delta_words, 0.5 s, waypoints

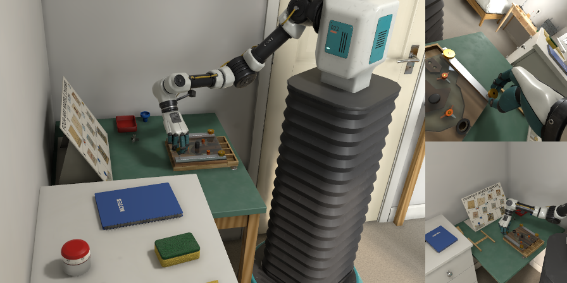R -66 891 1524, 0 100 0, 48 0 -88, 20, tips 15 28 125, 24 63 126, 7 63 126, -10 42 59, -22 40 54. Base. Camera 978, 3 49 87, 100 -6 0

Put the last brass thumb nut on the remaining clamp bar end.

R down 6 near 1 tipnear 1 tipleft 1 close 15t502507498i500497499m500497499r501499501l501500501 B500500500
